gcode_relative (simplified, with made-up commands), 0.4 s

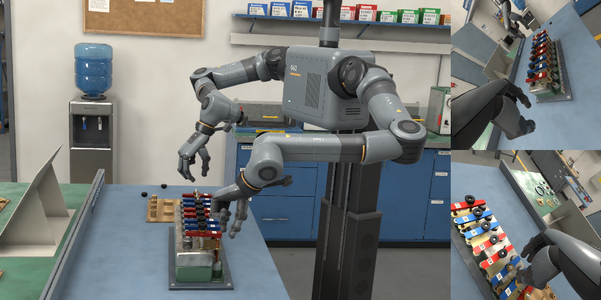R 458 -73 249, -27 -8 -96, 96 -4 -27, 26, tips 17 25 124, 25 68 125, 6 68 125, -13 40 67. L 539 300 217, 17 4 -98, -25 97 0, 13, tips 16 -26 123, 25 -67 125, 6 -43 74, -13 -40 67. Base. Camera 1129 1417 719, -44 -87 -23, -89 45 5

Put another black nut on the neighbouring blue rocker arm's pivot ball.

T1 G91 G1 X-10.9 Y-57.4 Z-13.6 A3.5 B12.0 C11.1 S26.1
T2 G91 G1 X0.0 Y0.0 Z0.0 A0.0 B0.0 C0.0 S12.9
